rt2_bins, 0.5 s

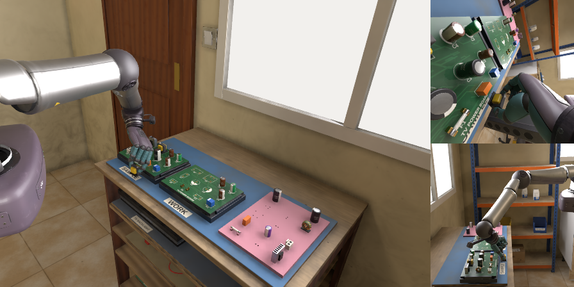R 397 359 859, -43 -21 -88, 42 -91 0, 18, tips 15 23 124, 15 69 125, 6 43 68, -10 40 61, -21 40 55. Camera 215 -527 1407, 43 78 -45, 89 -46 6

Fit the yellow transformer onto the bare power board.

0 139 121 151 128 128 200 246 128 129 128 128 128 128 128 128 125 128 129 126 128 128 126
